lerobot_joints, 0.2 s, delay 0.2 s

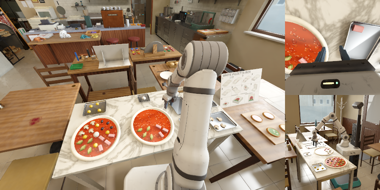R joints 12 28 111 0 40 -40, 542 -102 922, 0 0 -100, 47 -88 0, 45. Torso joints 497. Base. Camera 7 143 1535, 74 -7 -67, -9 -100 0
{"j1.pos": 11.9, "j2.pos": 28.2, "j3.pos": 111.2, "j4.pos": -0.3, "j5.pos": 40.3, "j6.pos": -39.6, "grip.pos": 41, "t1.pos": 497.5, "forward.pos": 0.0, "left.pos": 0.0, "turn_left.pos": 0.0}

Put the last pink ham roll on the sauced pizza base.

{"j1.pos": 15.3, "j2.pos": 39.0, "j3.pos": 94.1, "j4.pos": -0.5, "j5.pos": 46.5, "j6.pos": -29.3, "grip.pos": 41, "t1.pos": 497.5, "forward.pos": 0.1, "left.pos": 0.0, "turn_left.pos": 0.0}
